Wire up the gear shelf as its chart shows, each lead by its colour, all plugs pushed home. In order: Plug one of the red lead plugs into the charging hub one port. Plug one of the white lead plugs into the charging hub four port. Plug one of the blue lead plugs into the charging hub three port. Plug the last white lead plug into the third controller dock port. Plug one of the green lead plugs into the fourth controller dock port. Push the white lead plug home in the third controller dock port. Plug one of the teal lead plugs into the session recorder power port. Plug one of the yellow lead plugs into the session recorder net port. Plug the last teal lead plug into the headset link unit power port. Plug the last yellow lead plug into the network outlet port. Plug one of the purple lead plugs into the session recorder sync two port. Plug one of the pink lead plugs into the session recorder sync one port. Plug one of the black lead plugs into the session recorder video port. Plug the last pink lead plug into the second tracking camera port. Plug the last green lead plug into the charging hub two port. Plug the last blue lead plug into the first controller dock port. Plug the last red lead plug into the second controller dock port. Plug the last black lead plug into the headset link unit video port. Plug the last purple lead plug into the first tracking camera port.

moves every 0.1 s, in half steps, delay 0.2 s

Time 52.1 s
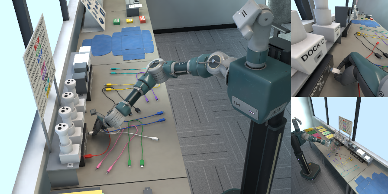C534 R423782587445583496492500600006t516532624i516559626m507545562r490543556l478542551e508714617

hold
R503498501499500503500
R500500500501500504500
R497500499
R494498499
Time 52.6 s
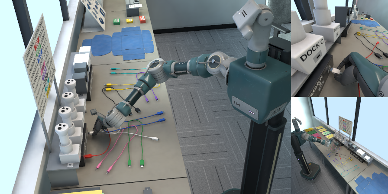C534 R423782588444583496492500600006t516532624i516559626m507545562r490543556l478542551e508714617

R496496498
hold
hold
R497498499498510501500t501510498i502489497
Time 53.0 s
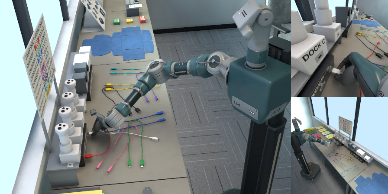C534 R422782587444583496492499600006t516532624i516559626m507545562r490543556l478542551e508715616

R494498499498520501500t501512497i502487496
R495498496500518500500t502516496i503483494
R497498495500510500500t503519494i503481492
R497498495t505521493i504478491
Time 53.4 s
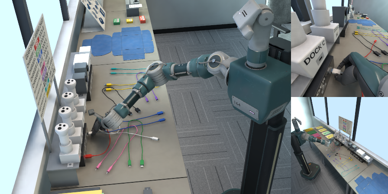C534 R421782587443582500500500600005t514532624i516559626m507545562r490543556l478542551e507716614

R496498493500504500500t505523491i505475489
Rt506525490i505473488
R495498496498502501500t506526489i506472486
R496498498i506471486
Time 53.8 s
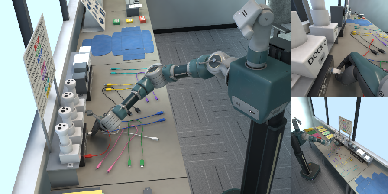C534 R421782587444583503505500600004t514533624i516559626m507545562r490543556l478542551e506717611

hold
R499498498501500502500
hold
hold
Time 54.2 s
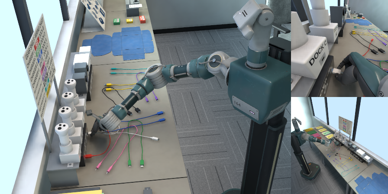C534 R421782587444583503505500600004t514534624i516559626m507545562r490543556l478542551e506718611

R494498499499500498500t506527489i506470486
R492496498498500494500t506528488i506470485
R488496496498504494500t507528488i506469485
R487496494498506497500
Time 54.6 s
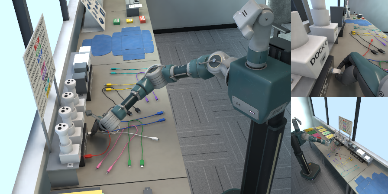C534 R420782587445583503506500600004t514534624i516559626m507545562r490543556l478542551e506718610

R487498494499506498500
R488498496499506498500
R488498496500506500500
R491496497499504503500
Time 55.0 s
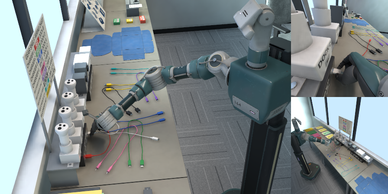C534 R419782587448585505510500600003t513534623i516559626m507545562r490543556l478542551e504718607

R491496497499502503500t510527488
R492498496
hold
hold
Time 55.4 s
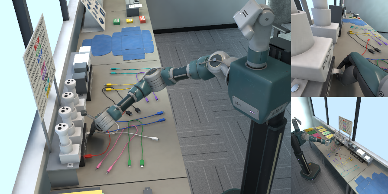C534 R419781587449586507513500599003t512535623i516560626m507545562r490543556l478542551e503719605

R499498498t506514496i503483494
R504498499500500500500t500499500i500499500
R504498499i500501500
R506496498t500499500i500501500
R518484502498496501500t500498500i500501500
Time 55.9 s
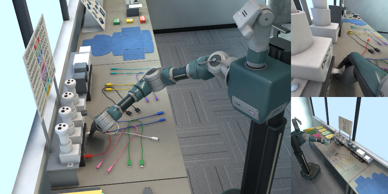C534 R419782587449586507513499599005t512534623i516561627m507545562r490543556l478542551e504719606

R531470506498490501500t500497500i499501499
R549460515500472500500t501492500i499508498m500499504r500498504l500499503e526452579
R560462522500456500500t502493501i499507499m500500505
R564470527500446500500t503495501i500505500m500499504r500498507l501498506
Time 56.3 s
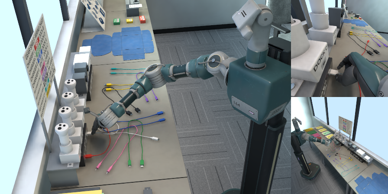C534 R423778587448586503507500600008t512531623i515563626m507545562r490543556l478542551e505716611

R558478526502442499500m500498505r500500504l500499503
R552484528501440497500i500499500m500498505r500500504l500500503
R548488525501438497500m500500503r500500502l500500502
R547490527502438499500m500500502r500500502
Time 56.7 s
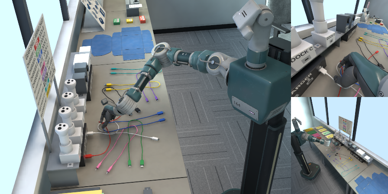C534 R436772592451586484468499595017t514525624i515570626m507543569r490541562l478540556e515700631

R547492527502438499500m500500502r500500502
R546494525499440498500l501500501
R546494525499440498500m499500502r500499501
R546494525502438499500r500499501e543450517
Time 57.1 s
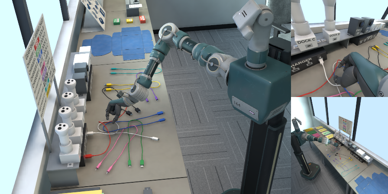C534 R446770598464587465429499571016t515525624i515569625m507543572r490541565l478540558e525679641

R543496524502440499500m500501502l500499501e550480524
R538498520499448498500m500501501e548504525
R534498518499456498500
R533498517502460499500
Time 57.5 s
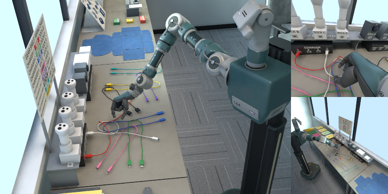C534 R455769603483587453406500534016t515525624i515569625m506543574r490540566l479539559e535668645

R532500515502456499500
R534500516502452499500e546546522
R536500514501450502500e528538513
R538498518501444502500e517532508
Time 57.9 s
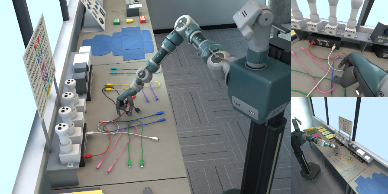C534 R463770607500587451400501502017t515525624i515569625m506543574r490540566l478539560e546674651

R539498519500440500500e508534504
R542498520502438499500
R544500519502438499500
R544500519500438500500
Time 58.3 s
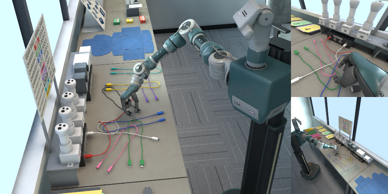C534 R472770611519588455408500462017t515525624i515569625m506543574r490540566l478539560e551681653

R543500517500440500500
R544502519501440502500
R546502518501438502500e464510490
R546502518502438499500e465510487
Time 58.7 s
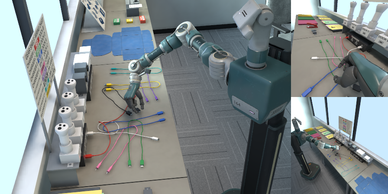C534 R481770616536588469434500425017t515525624i515569625m506543574r490540566l478539560e547683651

R544502516502438499500e465506487
R544502516500438500500e468502485
R546506518500440500500e471502486
R546510518501440502500e475502488
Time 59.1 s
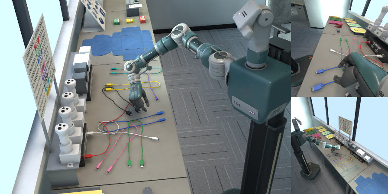C534 R491771621545588488474500403017t515525624i515569625m506543574r490540566l478539560e541685649

R546516518501442502500e476504489
R541524514500448500500e476506485
R530530509500462500500
R516530506500478500500
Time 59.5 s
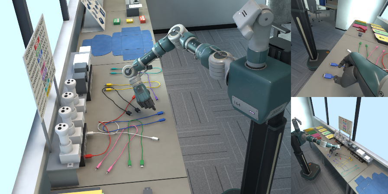C534 R500774626545589508518500402017t515525624i515569625m506543574r490540566l478539560e537685648

R508524502500490500500
R504514499
hold
hold
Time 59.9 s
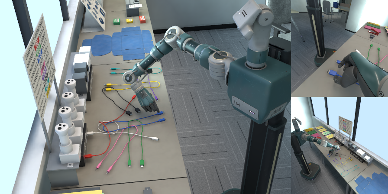C534 R503780628543589514532499405017t515525624i515569625m506543574r490540566l478539560e533686645

hold
R508508502
R514520503500498500500
R514526503
R511528502
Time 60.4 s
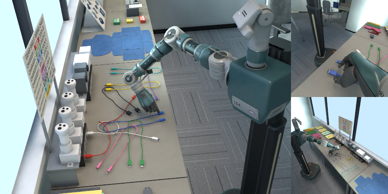C534 R504781628544589514532500405017t515525624i515569625m506543574r490540566l478539560e532686645

R508524502
R507516500
R504510499
hold
